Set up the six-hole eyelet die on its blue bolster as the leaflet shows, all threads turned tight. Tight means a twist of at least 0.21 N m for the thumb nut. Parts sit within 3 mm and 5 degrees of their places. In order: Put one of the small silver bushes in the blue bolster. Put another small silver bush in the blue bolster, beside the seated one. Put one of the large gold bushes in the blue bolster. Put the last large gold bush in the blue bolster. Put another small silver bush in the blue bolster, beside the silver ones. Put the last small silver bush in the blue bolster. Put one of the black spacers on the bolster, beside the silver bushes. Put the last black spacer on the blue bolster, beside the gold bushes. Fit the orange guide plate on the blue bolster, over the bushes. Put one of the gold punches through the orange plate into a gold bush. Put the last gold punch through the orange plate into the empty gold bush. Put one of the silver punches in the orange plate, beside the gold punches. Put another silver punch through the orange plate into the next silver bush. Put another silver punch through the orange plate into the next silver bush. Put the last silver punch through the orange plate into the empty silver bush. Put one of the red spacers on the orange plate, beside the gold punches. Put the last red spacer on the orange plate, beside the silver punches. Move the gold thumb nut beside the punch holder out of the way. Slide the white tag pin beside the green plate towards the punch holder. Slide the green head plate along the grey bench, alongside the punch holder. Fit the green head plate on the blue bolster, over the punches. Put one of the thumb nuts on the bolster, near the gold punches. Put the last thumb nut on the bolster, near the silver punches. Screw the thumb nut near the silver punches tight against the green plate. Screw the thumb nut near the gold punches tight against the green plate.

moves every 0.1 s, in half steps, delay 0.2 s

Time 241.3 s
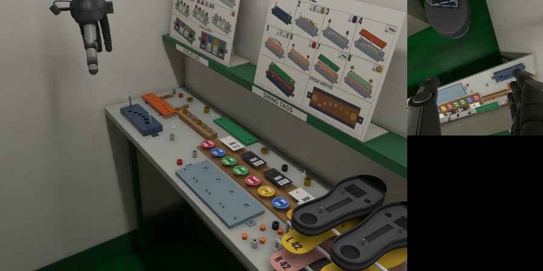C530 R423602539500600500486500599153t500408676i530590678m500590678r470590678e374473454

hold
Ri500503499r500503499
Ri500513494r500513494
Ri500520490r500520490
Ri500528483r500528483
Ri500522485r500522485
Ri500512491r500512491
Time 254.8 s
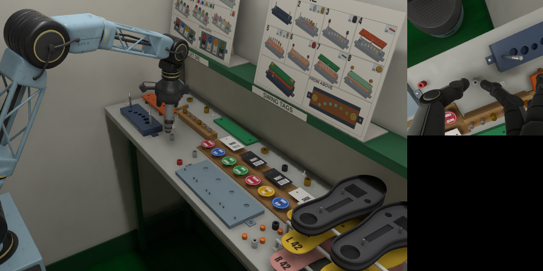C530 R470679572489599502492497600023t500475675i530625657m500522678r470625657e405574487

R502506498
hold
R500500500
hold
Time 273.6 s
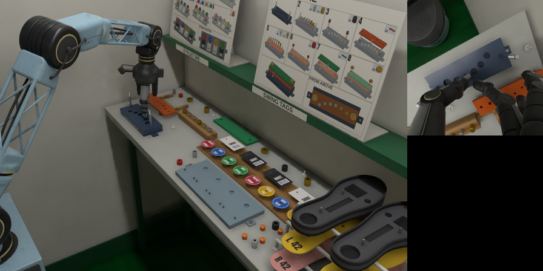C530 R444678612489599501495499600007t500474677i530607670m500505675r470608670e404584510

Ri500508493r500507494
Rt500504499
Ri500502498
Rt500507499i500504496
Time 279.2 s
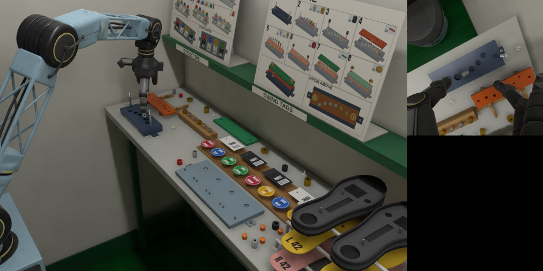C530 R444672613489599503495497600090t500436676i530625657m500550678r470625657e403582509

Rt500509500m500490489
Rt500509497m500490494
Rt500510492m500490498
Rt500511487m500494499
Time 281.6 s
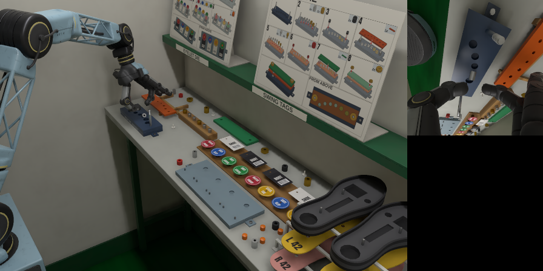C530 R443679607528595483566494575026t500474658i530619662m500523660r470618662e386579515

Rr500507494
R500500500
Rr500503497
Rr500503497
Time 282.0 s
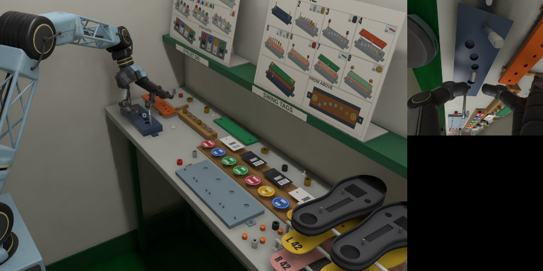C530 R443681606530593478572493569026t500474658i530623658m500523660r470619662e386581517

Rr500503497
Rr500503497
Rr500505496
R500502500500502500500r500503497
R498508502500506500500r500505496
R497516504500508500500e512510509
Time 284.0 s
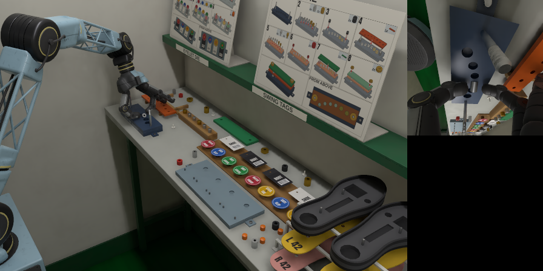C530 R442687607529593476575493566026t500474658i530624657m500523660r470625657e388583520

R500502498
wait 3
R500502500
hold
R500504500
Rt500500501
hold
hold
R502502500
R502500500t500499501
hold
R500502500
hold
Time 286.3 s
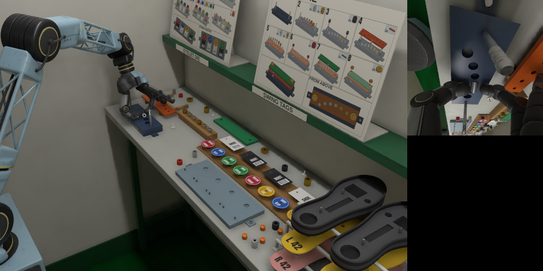C530 R442687607529593476575493566016t500479657i530624657m500518660r470625657e388583520

Rt500503500m500495500
Rt500504500m500495500
Rt500499500m500499499
Rt500501499i500498502m500496497r500496503
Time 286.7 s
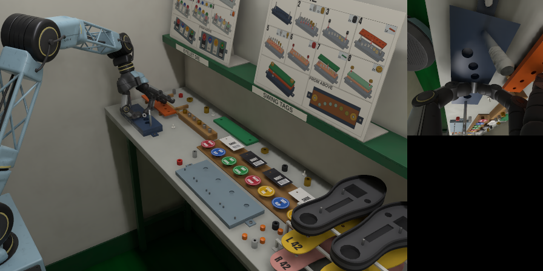C530 R442687607529593476575493566009t500481658i530624657m500513660r470625657e388583520

Rt500502498i500493506m500495496r500493506
Rt500503499i500491507m500495498r500493506
Rt500502499i500492506r500492506
Ri500495504m500496498r500492506
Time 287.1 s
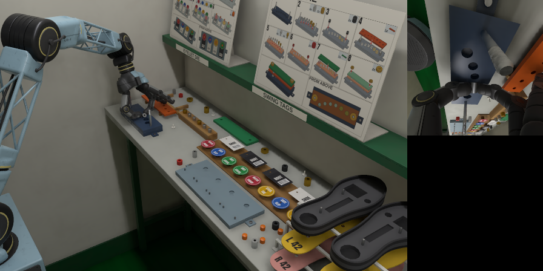C530 R443687607529593476575493566008t500481657i530622659m500513660r470621660e388583520

Ri500493505m500495498r500493505
Rr500493505
Rt500503499i500495503m500494497r500494504
Ri500494504r500495503
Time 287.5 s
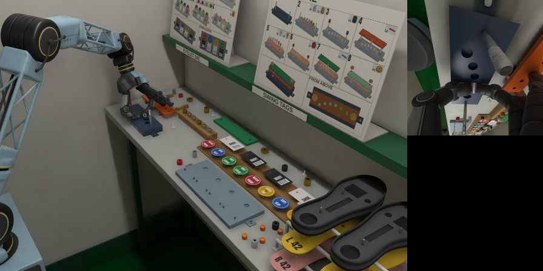C530 R443687607529593476575493566008t500482657i530615665m500513660r470613666e388583520

R500498498i500493504
R500496498i500492505r500497502
R500492498i500492505r500496502
R500488500i500492505
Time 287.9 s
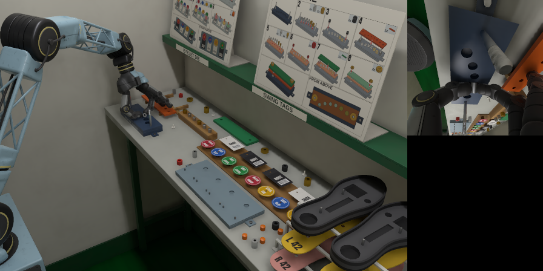C530 R443687607530593477575493566008t500482658i530612667m500512660r470606671e388583520

R500486500
R500484500t500502499m500496498r500498501
R500488500i500500499m500497498r500502499
Ri500504497r500505497
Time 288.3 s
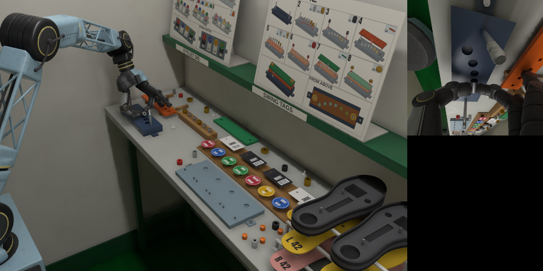C530 R443685607530593477575493566008t500482658i530603672m500512660r470602673e388583519

Ri500506496r500506496
Ri500506497r500506496
hold
hold
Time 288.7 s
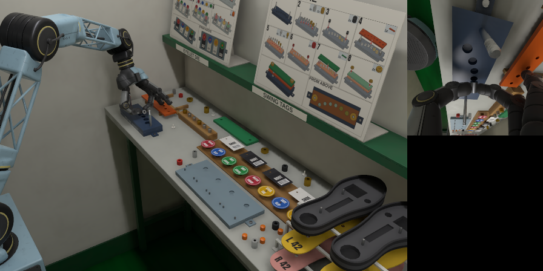C530 R443683607529593476575493566008t500482658i530605671m500512660r470605671e388583519

R500504500i500501499m500497499r500502499
R500510500
R500514498
R500514498
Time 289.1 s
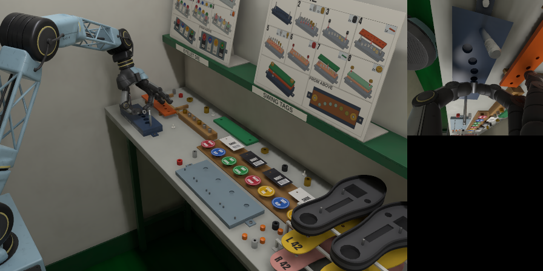C530 R443684607529593476575493566008t500482658i530609669m500512660r470609668e388583519

R500512500
R500510500
hold
hold
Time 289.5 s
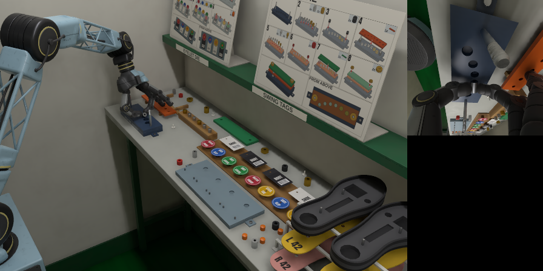C530 R443686606529593476575493566008t500482658i530610668m500512660r470610668e388583520

R500504500
Ri500498501m500496498r500499501
Ri500497502m500495497r500497502
Rt500502499i500494504r500495503
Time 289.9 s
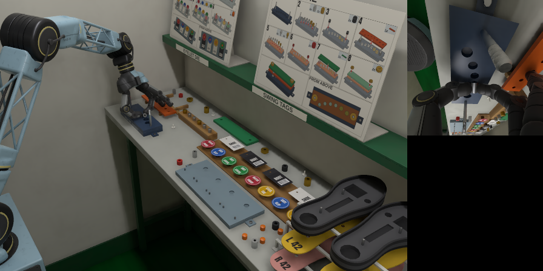C530 R443687607530593477575493566008t500482658i530611667m500513661r470610668e388583520

Rr500495503
Ri500493504r500495503
Ri500494503m500496498
Rt500501500i500498501m500499500r500501500
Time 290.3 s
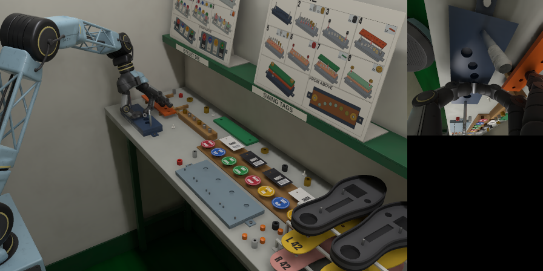C530 R443687607530593477575492566008t500482658i530610668m500512660r470606671e388583520

Rt500499500i500501500m500501500r500503498
hold
Rt500498500m500501500
Rt500498500m500502500
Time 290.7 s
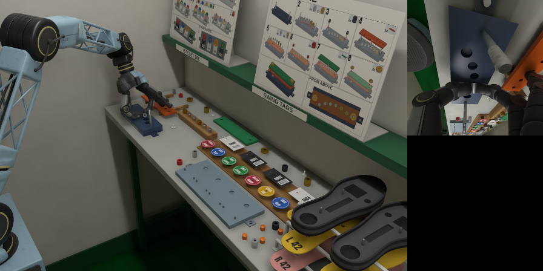C530 R443687607530593477575492566008t500482658i530610668m500513660r470605671e388583519

Rt500496500i500499500m500504500
Rt500493500i500503498m500509500r500506496
R500500500498500502500t500492501i500506495m500509500r500512492
Rt500492502i500508494r500513491
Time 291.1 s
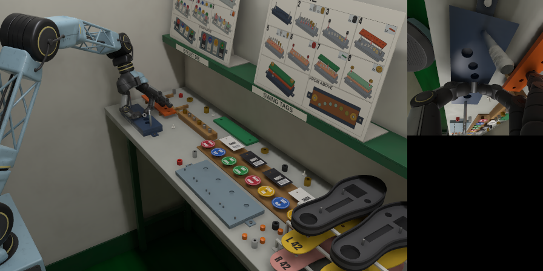C530 R442687607530593477575492566014t500479658i530612667m500516660r470607670e388583519

Ri500511491r500511492
Rt500495501i500508494r500507494
hold
Rr500502498
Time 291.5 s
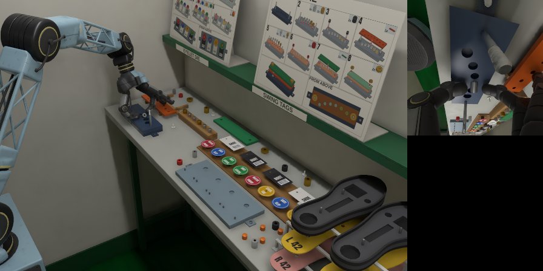C530 R442687607529593476575493566028t500473658i530622659m500523660r470622660e388583520

Rr500505496
Rr500505496
Rt500499501r500503497
Rt500500501
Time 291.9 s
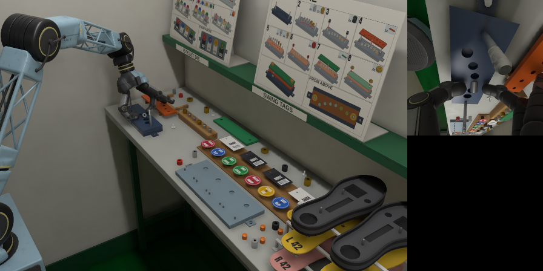C530 R442687607529593476575494566030t500471658i530625657m500524660r470623658e388583520

hold
Rr500503497
Rt500501501
hold
R502498500t500501500
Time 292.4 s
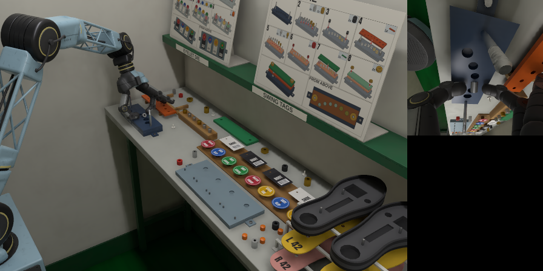C530 R442687607529593476575494566029t500471658i530625657m500524660r470622659e388583520

R502494500
R500486498t500501500
R500478498502500502500t500502500
R500470500508500510500t500503500
R502468500515502517500
R500470498520502523500
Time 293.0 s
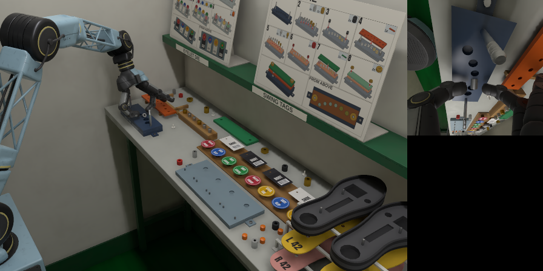C530 R442685607529593476575494566029t500472658i530625657m500524660r470622659e388583519

R500478498521502525500
R500488498515500517500
hold
hold
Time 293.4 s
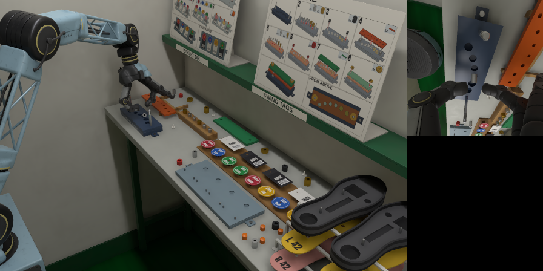C530 R442679607516598488576496565026t500474658i530625657m500524660r470622659e391579512

hold
hold
hold
Rt500497502m500503502
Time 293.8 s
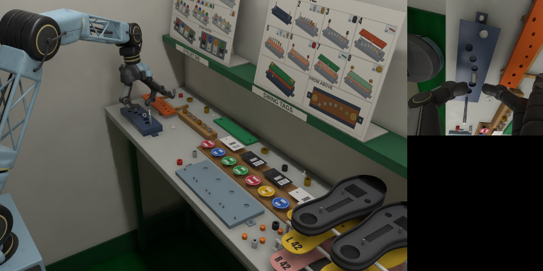C530 R442678607512599491576497565026t500475658i530625657m500524660r470622659e392579510

Rt500485512m500516512
Rt500462521m500541520
Rt500446517m500552516
Rt500447506m500545506
Rt500469499
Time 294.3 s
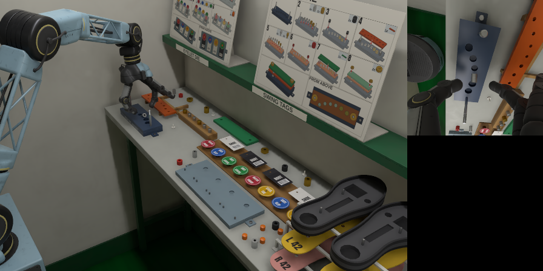C530 R442678607512599491576497565075t500453675i530625657m500551678r470622659e392579510

Rt500483496m500515497
Rt500493498
hold
R502498498504500503500t500501499m500497499r500502498
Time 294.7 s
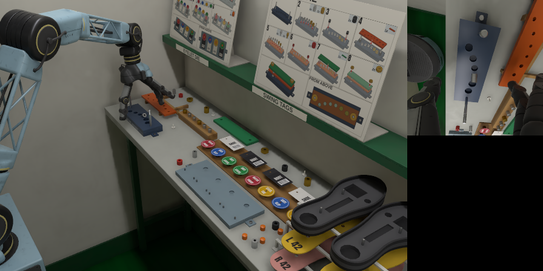C530 R442678607512599491576497565153t500411677i530625657m500587679r470622659e392579510

R503498496509500508500t500506500m500492500
R506496493514500513500t500509500m500489500
R505496495517500516500t500510499m500490500r500503497
R505498495517500516500t500510500m500490500
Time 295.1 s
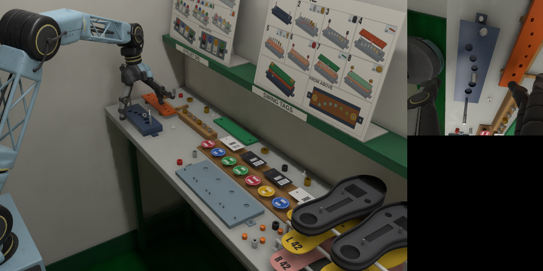C530 R442678607509599494576497565148t500413677i530625657m500584678r470622660e392578509

R505498495517502516500t500508499m500490499
R505496495518502514500t500507500m500489500
R506496493518500514500t500506500m500489500
R506498493515500515500t500507499m500489500
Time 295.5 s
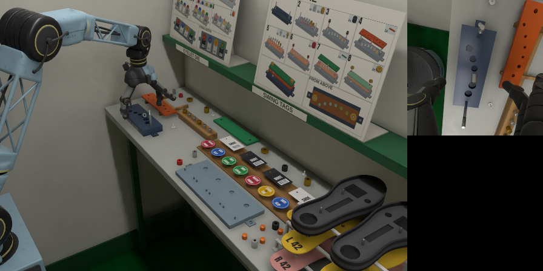C530 R443678606499600506577497564123t500424676i530625657m500570678r470621660e395576503

R505498495515500515500t500508499m500488500
R505498495517500516500t500508499m500488500
R506498493517500516500t500509500m500488500
R508498493517500516500t500509500m500489500
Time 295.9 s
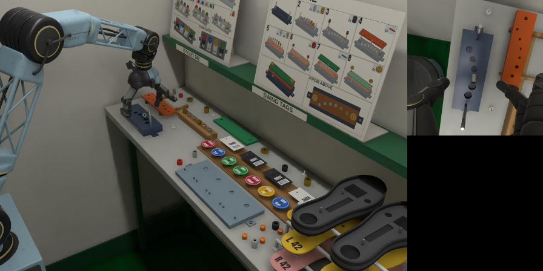C530 R444677605489598517577498564102t500432676i530625657m500557678r470621660e398575497

R505498495515500515500t500509500m500489500
R503498495517500516500t500510500m500488500
R505500495517500516500t500510500m500488500
R505500495514500511500t500510500m500488500
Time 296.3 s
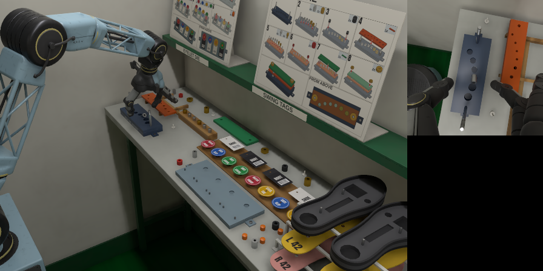C530 R444677604479594528577498564079t500441676i530625657m500543678r470621660e402574492

Rt500510500m500488500
Rt500511500m500489500
Rt500511500m500495500
Rt500512500m500496500
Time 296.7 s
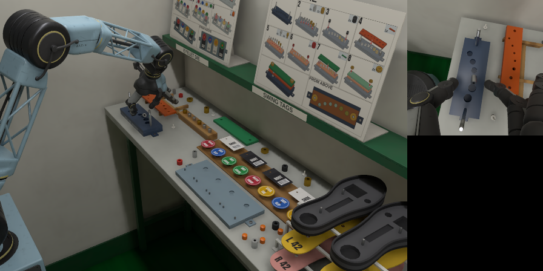C530 R445677604473590535577498564054t500452676i530625657m500529678r470621660e405575489

Rt500512500
Rt500512500
Rt500508500
Rt500502499i500499501m500494498r500503497
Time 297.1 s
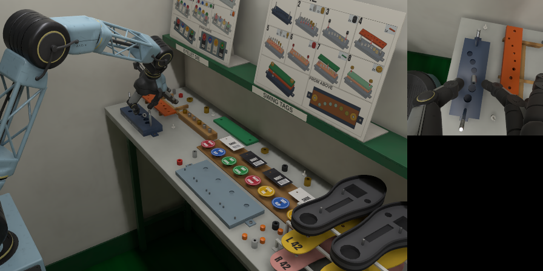C530 R445677604473590535577498564036t500465676i530625657m500524678r470621660e405575489

Rt500501500i500500499m500499500r500504497
Rt500504500
R498502500500502500500t500503499i500500499m500497499r500503497
R496506499500506502500t500508498i500499501m500489496r500498502
